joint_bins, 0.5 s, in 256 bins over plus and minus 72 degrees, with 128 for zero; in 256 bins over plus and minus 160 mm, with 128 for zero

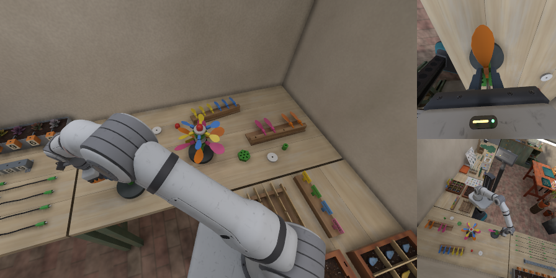R joints -77 56 71 -10 65 -35, 235 607 130, 11 -22 -97, 89 46 0, 20. Torso joints 598. Base. Head 11 53. Camera -4 165 801, 59 12 -80, 20 -98 0

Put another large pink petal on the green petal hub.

130 116 130 129 138 127 60 128 128 128 128 128 128
